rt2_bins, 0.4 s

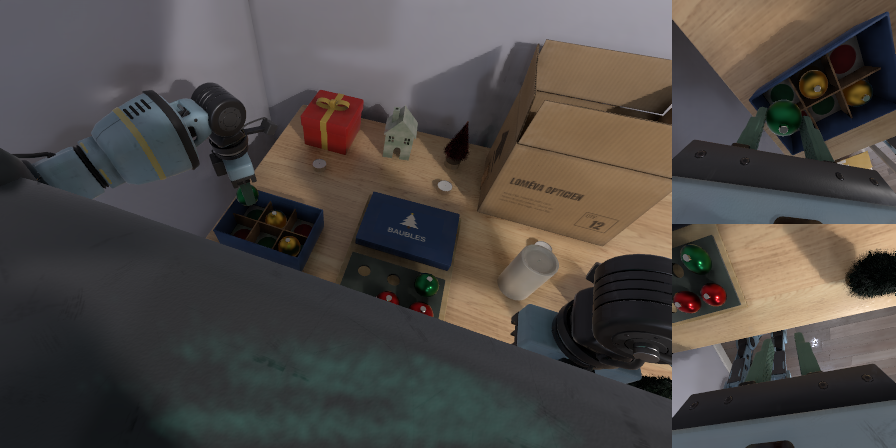R 275 -186 949, 0 -1 -100, 0 -100 1, 30. L 466 382 878, 0 -1 -100, -70 -71 0, 47. Base. Head 21 54. Camera 83 26 1430, 54 20 -81, 35 -94 0

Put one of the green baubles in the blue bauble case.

0 128 128 128 128 128 128 185 128 129 113 128 128 128 151 128 128 128 128 128
